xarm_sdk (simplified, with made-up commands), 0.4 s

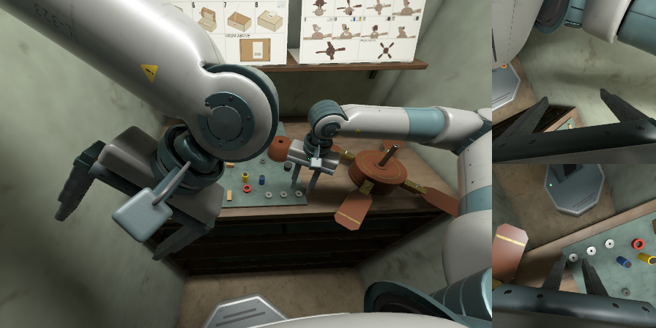R 444 -265 64, 0 0 -100, 63 78 0, 40. L 276 147 290, 2 71 -70, 30 67 68, 128. Base. Camera 133 -18 553, 67 -13 -73, -19 -98 0
right.set_servo_cartesian([444.2, -265.4, 64.5, 180.0, -0.3, 140.9])
right.set_gripper_position(262)
left.set_servo_cartesian([276.2, 146.8, 289.7, 135.8, -11.4, 166.9])
left.set_gripper_position(850)
base.move(0.0, 0.0, 0.0)

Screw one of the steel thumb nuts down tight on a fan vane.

right.set_servo_cartesian([443.8, -266.1, 42.0, 180.0, -0.3, 140.9])
left.set_servo_cartesian([276.3, 146.6, 289.7, 135.8, -11.4, 166.9])
base.move(0.2, 0.0, 0.0)
